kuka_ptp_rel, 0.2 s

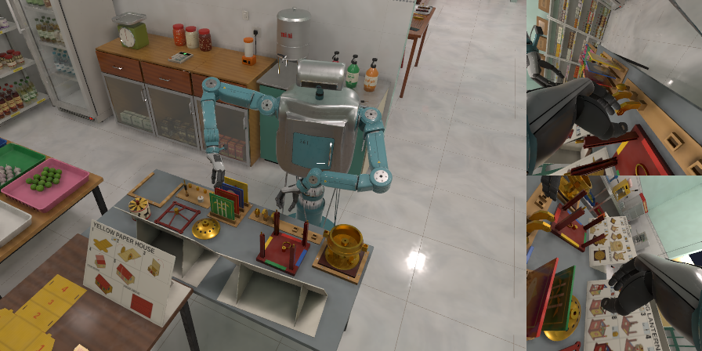R joints 41 102 -55 124 85 -16 -24, 432 -394 247, 38 -13 -92, 68 71 18, 28, tips 15 25 124, 20 68 125, 4 68 125. L joints 71 22 -95 112 46 -45 -13, 379 -69 130, 40 -10 -91, 24 97 0, 28, tips 15 -25 124, 22 -68 125, 4 -68 125. Torso joints 316. Base. Camera 1635 196 1404, -73 -22 -64, -28 96 -1

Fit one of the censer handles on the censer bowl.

R: PTP_REL {A1 0.01, A2 -0.01, A3 0.02, A4 0.05, A5 -0.18, A6 -0.04, A7 0.18}
R: GRIP(28.0)
L: PTP_REL {A1 -2.96, A2 -6.33, A3 0.78, A4 -4.93, A5 -5.77, A6 -2.18, A7 4.10}
L: GRIP(28.4)
